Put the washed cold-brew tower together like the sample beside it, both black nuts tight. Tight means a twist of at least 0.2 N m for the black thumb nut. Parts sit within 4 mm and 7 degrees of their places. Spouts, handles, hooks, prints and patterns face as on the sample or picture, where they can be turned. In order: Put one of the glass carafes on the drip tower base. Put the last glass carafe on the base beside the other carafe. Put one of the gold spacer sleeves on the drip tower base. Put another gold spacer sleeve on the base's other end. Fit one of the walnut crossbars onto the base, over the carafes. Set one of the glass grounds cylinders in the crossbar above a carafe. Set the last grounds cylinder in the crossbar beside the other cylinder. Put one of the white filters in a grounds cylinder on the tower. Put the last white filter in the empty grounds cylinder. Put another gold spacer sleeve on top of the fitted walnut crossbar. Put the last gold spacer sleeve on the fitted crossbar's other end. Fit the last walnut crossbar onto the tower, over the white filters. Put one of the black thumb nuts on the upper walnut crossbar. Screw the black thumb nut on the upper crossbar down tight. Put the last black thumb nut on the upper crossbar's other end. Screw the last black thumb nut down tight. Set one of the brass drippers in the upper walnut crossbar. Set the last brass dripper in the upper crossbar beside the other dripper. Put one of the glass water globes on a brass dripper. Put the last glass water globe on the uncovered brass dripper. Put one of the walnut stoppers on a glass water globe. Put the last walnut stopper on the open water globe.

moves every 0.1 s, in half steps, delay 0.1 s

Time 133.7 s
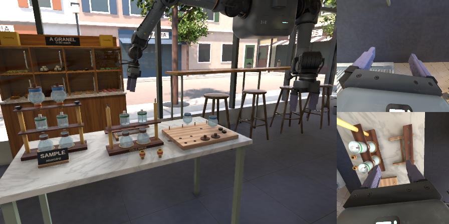C515 R438544545481598491459500591069e499427524 L649560466500600500598500521094e691514546

R457510591495500512500
R469536568495500510500
R480558544496502507500
R489558520497502505500
R495544506
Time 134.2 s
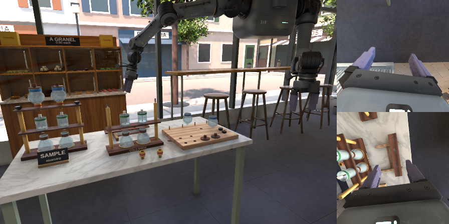C515 R430553564473596488459500591069e499448536 L649560466500600500598500521094e691514546

R498524501
hold
hold
hold
hold
R499506498 L500506500
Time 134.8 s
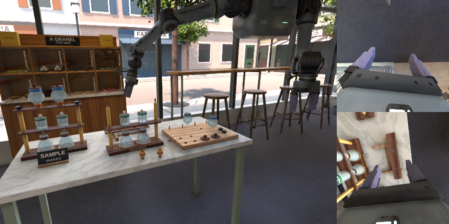C515 R430557565472595488460500591069e499450537 L649560466500600500598500521094e691514546

R499516498e499512502 L500516500e500516500
R500528500e498526501 L500526500e500530500
R501536504e499536498 L501536502e500540500
R500544500e501544502 L500544500e500542500
R500552500e501550504 L500554500e500542500
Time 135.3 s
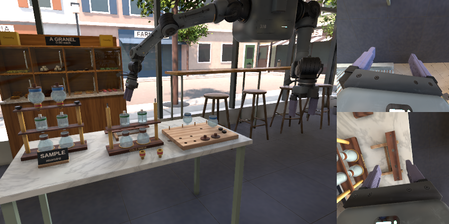C515 R429566564472595488460500591069e499458538 L649568466500600500598500521094e691521546

R500548500e501548504 L500548500e500540500
R500542500e500540500 L500540500e500540500
R499538498e500538500 L500538500e500540500
R500540500e500540500 L500540500e500540500
R500538500e500540500 L500538500e500540500
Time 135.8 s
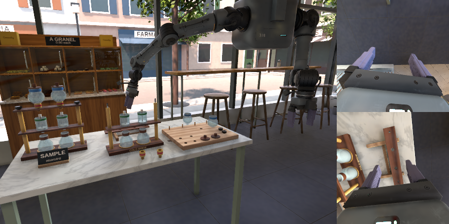C515 R429578564472595488460500591069e500470538 L649580466500600500598500521094e691533546

R500540500e500540500 L500540500e500540500
R500538500e500538500 L500538500e500540500
R500538500e500538500 L500538500e500540500
R500540500e500540500 L500540500e500540500
R500540500e500540500 L500540500e500540500
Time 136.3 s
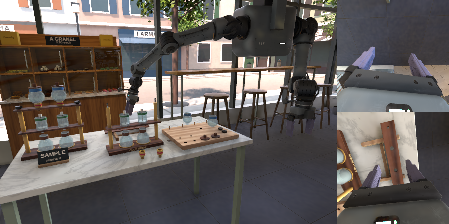C515 R430589564472595488460500591069e499481538 L649592466500600500598500521094e691544546

R500538500e500540500 L500538500e500540500
R500538500e500540500 L500538500e500540500
R500540500e500540500 L500538500e500540500
R500540500e500540500 L500540500e500540500
R500540500e500540500 L500540500e500540500
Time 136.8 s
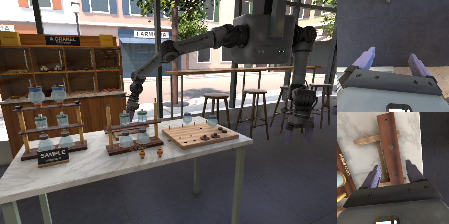C515 R430600564472595488460500591069e500492538 L649602466500600500598500521094e691555546

R500534500e499536498 L500534500e500540500
R500524500e498528494 L500524500e499538498
R500512500 L500512500e499522498
hold
hold
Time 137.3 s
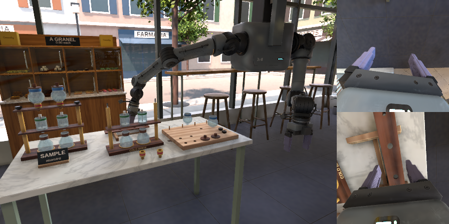C515 R430606564472595488460500591069e499498537 L649608467500600500598500521094e691562546

hold
R500502500 L500502500
hold
R500510500
R498528501500498500500
R498540501
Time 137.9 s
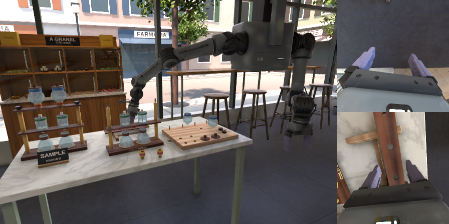C515 R429608564472595487459500591069e500501539 L649608466500600500598500521094e691562546

R501538502500498500500
R500526500498498501473
R498512499
R498504501501500502500
hold
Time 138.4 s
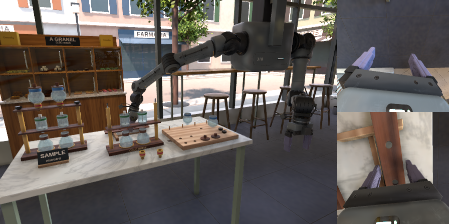C515 R429615565472595487458500591069e501506543 L649608467500600500598500521094e691562546

hold
hold
hold
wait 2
R500498500 L500498500
R500490500e500490500 L500490500e500490500
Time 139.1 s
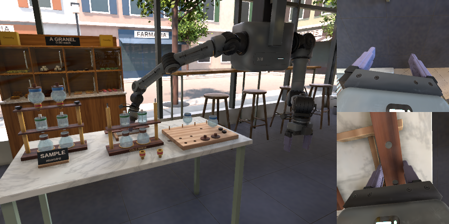C515 R429614565472595487458500591053e501506542 L649608467500600500598500521094e691562546

R499478498e501480502 L500480500e500478500
R498468499e501468502 L498468499e500466500
R500460500e500460500 L498460501e500462500
R500450500e498452494 L500450500e498460501
R500450500e498452494 L500452500e498460501
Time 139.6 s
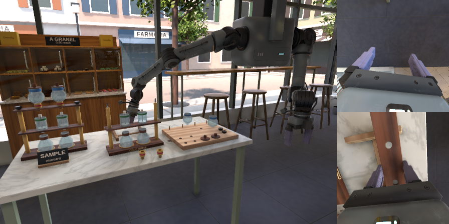C515 R429604564472595487458500591053e501496542 L649598467500600500598500521094e691553546

R500458500e500458500 L500458500e500460500
R500458500e500458500 L500458500e502460499
R500460500e500460500 L500460500e500460500
R499460498e500460500 L500462500e500460500
R500458500e500460500 L500460500e500460500
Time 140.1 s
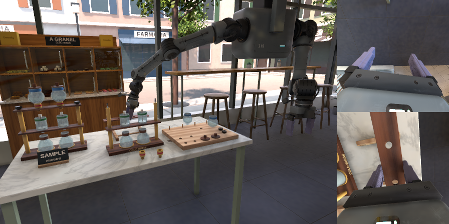C515 R429593564472595487458500591053e501484541 L649586466500600500598500521094e691542546

R500460500e501460502 L500462500e500460500
R500460500e501460502 L500460500e500460500
R500460500e500460500 L500460500e500460500
R500458500e500460500 L500460500e500460500
R500460500e501460502 L500460500e500460500
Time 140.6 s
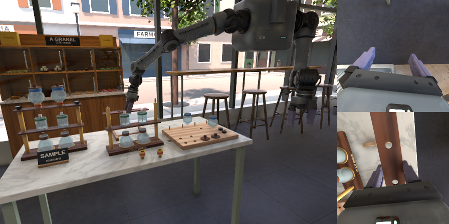C515 R429583564472595487458500591053e501475541 L649576466500600500598500521094e691533546

R500460500e501460502 L500460500e500460500
R500460500e500460500 L500460500e500460500
R500460500e500460500 L500460500e500460500
R500460500e500460500 L500460500e500460500
R500462500e501464502 L500464500e500460500
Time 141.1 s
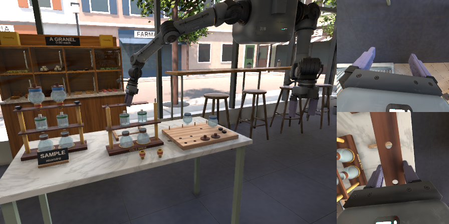C515 R429571564472595487458500591053e501464541 L649565466500600500598500521094e691522546

R500470500e502470508 L500472500e500460500
R500482500e502480508 L500482500e501470502
hold
hold
hold
